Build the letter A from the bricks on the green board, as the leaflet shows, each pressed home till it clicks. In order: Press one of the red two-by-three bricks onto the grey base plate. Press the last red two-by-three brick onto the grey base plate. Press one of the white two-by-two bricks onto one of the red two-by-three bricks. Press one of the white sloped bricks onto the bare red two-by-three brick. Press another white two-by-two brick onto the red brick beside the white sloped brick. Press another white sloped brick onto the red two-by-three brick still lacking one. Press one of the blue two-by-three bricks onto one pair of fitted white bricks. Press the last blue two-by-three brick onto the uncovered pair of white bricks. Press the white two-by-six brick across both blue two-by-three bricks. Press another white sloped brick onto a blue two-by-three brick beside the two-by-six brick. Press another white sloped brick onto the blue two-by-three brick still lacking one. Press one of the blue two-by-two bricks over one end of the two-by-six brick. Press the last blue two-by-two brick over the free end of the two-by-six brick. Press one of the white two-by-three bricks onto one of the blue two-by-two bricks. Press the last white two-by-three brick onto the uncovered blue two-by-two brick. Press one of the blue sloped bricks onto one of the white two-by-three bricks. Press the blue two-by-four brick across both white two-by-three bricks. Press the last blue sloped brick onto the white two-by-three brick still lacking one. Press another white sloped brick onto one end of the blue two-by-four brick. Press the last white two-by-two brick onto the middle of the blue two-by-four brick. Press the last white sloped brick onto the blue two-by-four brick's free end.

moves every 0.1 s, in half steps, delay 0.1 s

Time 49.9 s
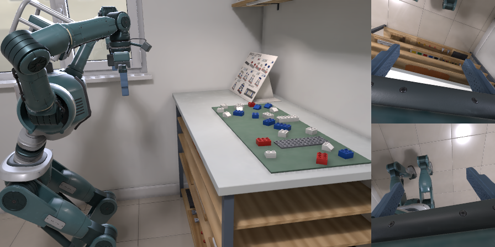C518 R447551488501600500523500403110e403513430 L423541562500600499478501598110e386501627

hold
R500496500 L500496500
R500484500e500484500 L500484500e500484500
R500468500e500468500 L500468500e500466500
R500456500e500458500 L500456500e500458500
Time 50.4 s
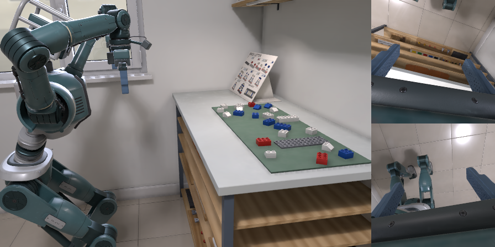C518 R448548488501600500523500403110e403512430 L423539562500600499478501598110e386500627

R500448500e500456503 L500448500e500458497
R500454500e500456503 L500454500e500458497
R500458500e498458501 L500458500e500458500
R500462500e500460500 L500462500e500460500
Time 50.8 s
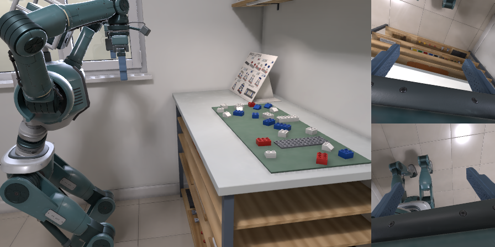C518 R447536488501600500523500403110e403500430 L423527562500600499478501598110e386488626

R500460500e500460500 L500460500e500460500
R500462500e500460500 L500462500e500460500
R500462500e500460500 L500462500e500460500
R500464500e502462499 L500464500e501460502
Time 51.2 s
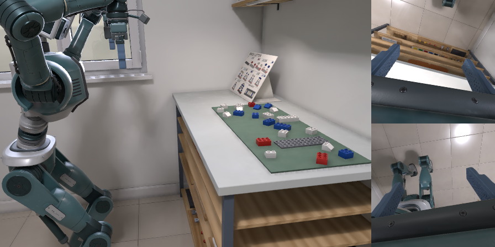C518 R447529488501600500523500403110e403493430 L423519562500600499478501598110e386481626

R500472500e502466496 L500472500e501462504
R500488500 L500488500
hold
hold
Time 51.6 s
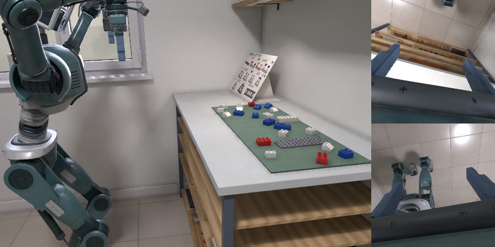C518 R447524488501600500523500403110e403486430 L423515562500600499478501598110e386474627

hold
hold
hold
B502500496
B507499487
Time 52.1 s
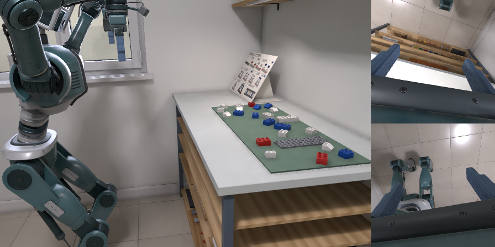C518 R447524488501600500523500403110e403487430 L423515562500600499478501598110e386474627

B513497477
B519495468
B523494460
B527493451
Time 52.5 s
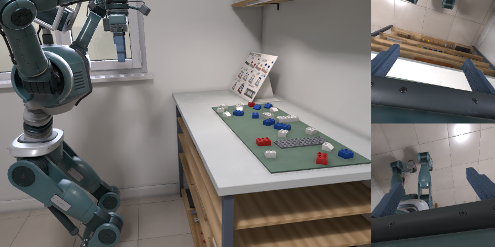C518 R450524481501600500516500401110e402487427 L432515556500600499486501599110e397474624

B532492443
B535491437
B538491432
B541490428
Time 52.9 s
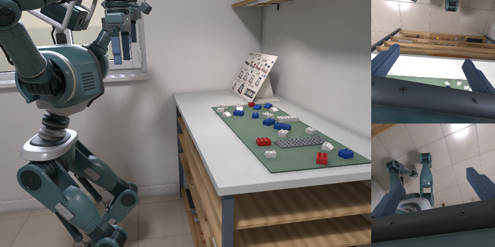C518 R454524461501600500495500400110e395487418 L451515539500600499506501600110e434474612

B543488424
B543487421
B544488421
B544488421
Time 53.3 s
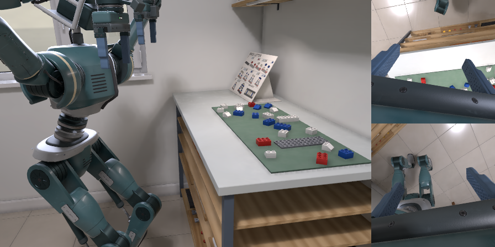C518 R453524441500600500474500403110e388487412 L467515518499600499527501596110e461474596

B543488422
B541489425
B539490429
B537490434
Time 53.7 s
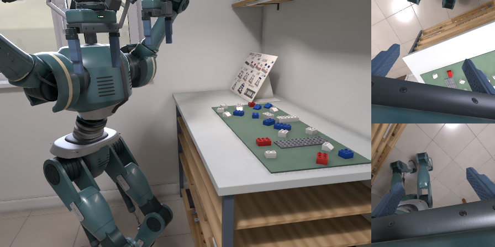C518 R447524419500600500452500412110e377487406 L479515490499600500549501587110e492474567

B534491440
B530492446
B526494454
B521495462
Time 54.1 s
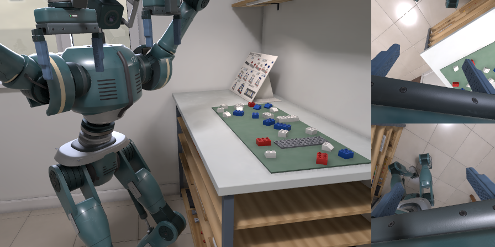C518 R440524404500600500437500422110e368487404 L484515468499600500564501577110e511474540

B516497472
B511498481
B505499490
hold
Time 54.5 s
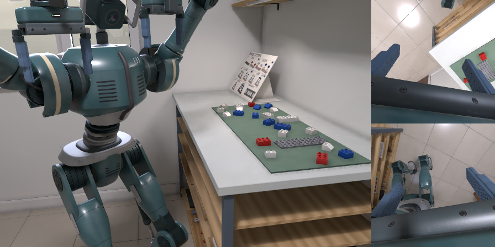C518 R436524398500600500431500428110e363487403 L485515458499600500570501572110e518474525

hold
hold
hold
hold
